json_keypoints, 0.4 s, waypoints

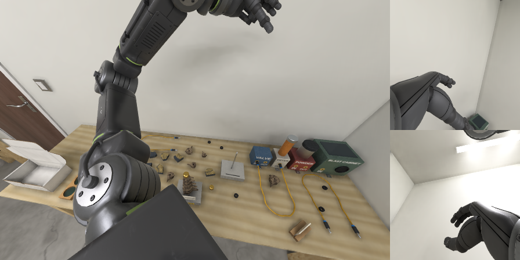R 277 -264 1204, 100 -3 7, -8 -48 87, 30, tips 13 18 104, 20 61 105, 5 60 105, -9 33 56, -18 32 50. L 482 254 1574, 52 -68 -52, -86 -43 -29, 81, tips 13 11 103, 20 -89 104, 5 -89 105, -9 -33 59, -18 -33 55. Base. Head 51 43. Camera 104 65 1591, 46 56 -68, 77 -64 0
{"right": {"points": [157.4, -260.1, 1195.3, 279.0, -252.3, 1182.3, 275.1, -276.2, 1225.6], "thumb": [12.7, 18.4, 104.2], "index": [19.6, 60.8, 104.7], "middle": [5.4, 60.4, 105.1], "ring": [-8.5, 33.4, 55.6], "little": [-18.0, 32.5, 49.8]}, "left": {"points": [420.4, 335.1, 1636.5, 439.4, 232.4, 1558.8, 525.5, 275.3, 1588.2], "thumb": [12.6, 10.5, 103.2], "index": [19.7, -88.9, 104.3], "middle": [5.4, -89.5, 105.3], "ring": [-9.1, -33.0, 58.8], "little": [-18.3, -32.7, 54.8]}, "base": [0.0, 0.0, 0.000], "head": [0.882, 0.751]}

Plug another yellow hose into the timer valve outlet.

{"right": {"points": [157.4, -259.7, 1196.8, 278.9, -252.1, 1182.2, 275.4, -276.5, 1225.6], "thumb": [12.7, 17.9, 104.1], "index": [20.5, 61.5, 104.8], "middle": [5.4, 60.7, 105.1], "ring": [-8.6, 33.3, 55.6], "little": [-17.3, 32.7, 49.8]}, "left": {"points": [430.9, 331.9, 1635.2, 445.7, 231.4, 1558.3, 522.6, 261.0, 1582.1], "thumb": [12.6, -0.3, 104.4], "index": [19.7, -74.6, 105.5], "middle": [5.4, -77.5, 105.3], "ring": [-8.2, -34.1, 55.7], "little": [-17.8, -32.6, 50.5]}, "base": [0.0, 0.1, -0.001], "head": [0.879, 0.751]}
